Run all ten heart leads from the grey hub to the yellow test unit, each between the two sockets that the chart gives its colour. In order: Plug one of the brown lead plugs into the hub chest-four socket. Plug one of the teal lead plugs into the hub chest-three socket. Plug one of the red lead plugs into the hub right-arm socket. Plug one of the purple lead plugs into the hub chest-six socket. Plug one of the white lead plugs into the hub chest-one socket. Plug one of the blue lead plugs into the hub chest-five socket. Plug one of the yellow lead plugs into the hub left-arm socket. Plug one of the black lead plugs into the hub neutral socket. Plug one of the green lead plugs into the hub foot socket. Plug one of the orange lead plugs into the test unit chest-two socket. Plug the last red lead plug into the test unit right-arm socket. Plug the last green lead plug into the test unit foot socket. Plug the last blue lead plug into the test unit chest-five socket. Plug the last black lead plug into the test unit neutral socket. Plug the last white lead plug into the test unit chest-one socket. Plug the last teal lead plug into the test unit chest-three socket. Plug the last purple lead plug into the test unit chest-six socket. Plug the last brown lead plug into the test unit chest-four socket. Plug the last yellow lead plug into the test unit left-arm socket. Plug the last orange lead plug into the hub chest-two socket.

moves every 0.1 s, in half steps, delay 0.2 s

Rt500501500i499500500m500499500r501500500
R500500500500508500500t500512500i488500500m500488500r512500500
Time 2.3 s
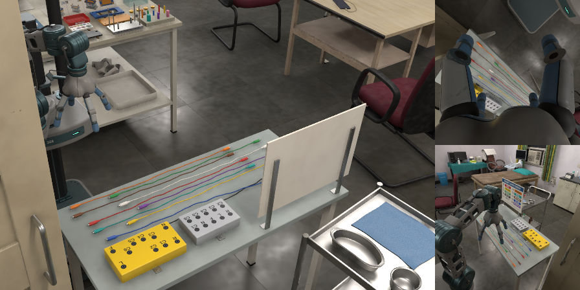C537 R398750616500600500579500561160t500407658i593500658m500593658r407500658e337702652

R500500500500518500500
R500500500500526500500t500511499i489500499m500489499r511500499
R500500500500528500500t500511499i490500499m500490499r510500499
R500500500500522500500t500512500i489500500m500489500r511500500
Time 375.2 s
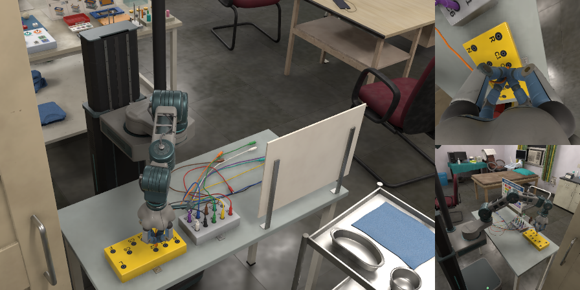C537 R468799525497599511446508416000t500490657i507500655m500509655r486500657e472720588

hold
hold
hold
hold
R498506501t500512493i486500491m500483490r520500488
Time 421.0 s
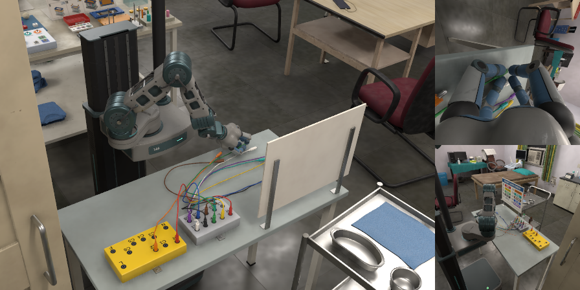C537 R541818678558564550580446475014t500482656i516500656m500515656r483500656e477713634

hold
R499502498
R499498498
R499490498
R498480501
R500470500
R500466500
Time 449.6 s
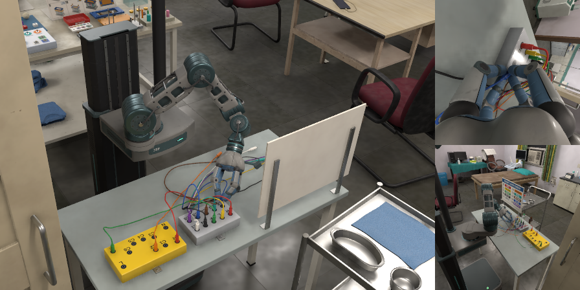C537 R519811589478565427419446477012t500484658i515500658m500515658r482500658e494717643

R502464506m500490495
R501466504i493500496m500491495r508500496
R501480502
hold
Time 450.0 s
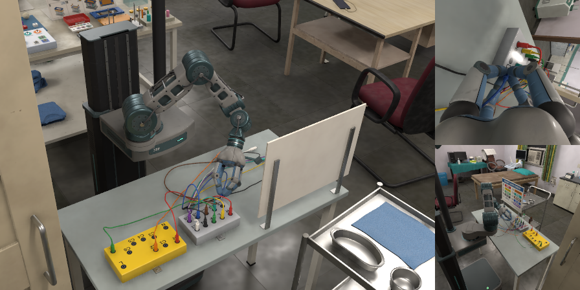C537 R520806590478565427419446476007t500485657i512500656m500512657r486500657e493714643

hold
hold
R483472500506502500500t500510494i487499492m500485491r515499492
R463444499515502501500t500516491i479499487m500477485r523499486
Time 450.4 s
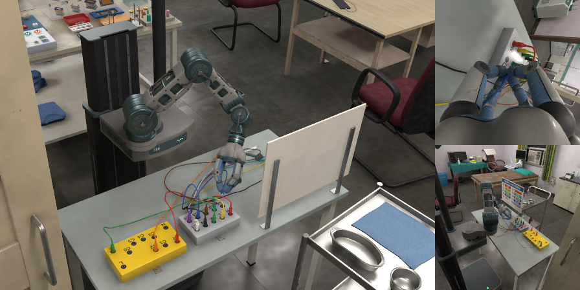C537 R520804590478565427419446477007t500485656i512500656m500512657r485500657e492713643

R429428493527504503500t500517490i477499485m500475483r525499484
R402430484534506506500t500519489i475499483m500473481r527499482
R385442469541506506500t500521487i472499480m500470478r530499479
R380454456545506504500t500522487i471499479m500469477r532499478
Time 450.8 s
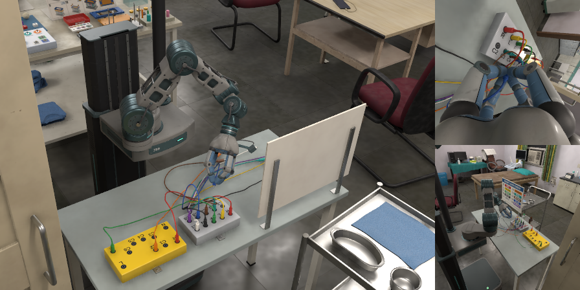C537 R510793590476574437419449471006t500486656i511500655m500511656r486500656e480704639

R381466441548506501500i471499479r532499478
R385476429547504495500i472499479r532499478
R389486418545504489500i472499479r531499478
R395494410543502483500
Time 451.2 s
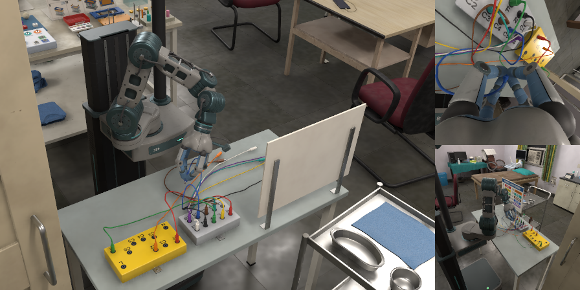C537 R485784581473589464419459459005t500486656i511500655m500511656r487500656e451694629

R404506400537500479500t500522486i472499479r531499478
R410514393531500475500i472499479r531499478
R419524390527500475500i472499479r531499478e463532420
R429536388522500474500i472499479r531499478
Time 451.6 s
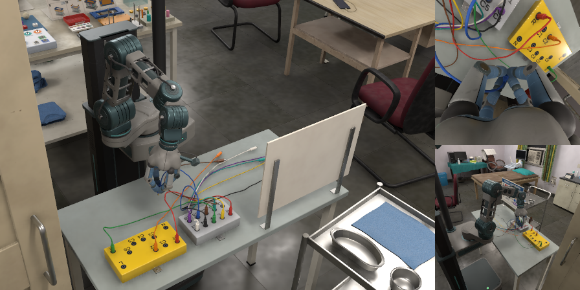C537 R464784563485599492415483451005t500486656i511500655m500511656r486500656e434693622

R440554388514500480500i472498480r531498478
R457564394506500487500i472498480r531498478
R479564422i472498480r531498478
R495556455499500498500i472498479r531498478
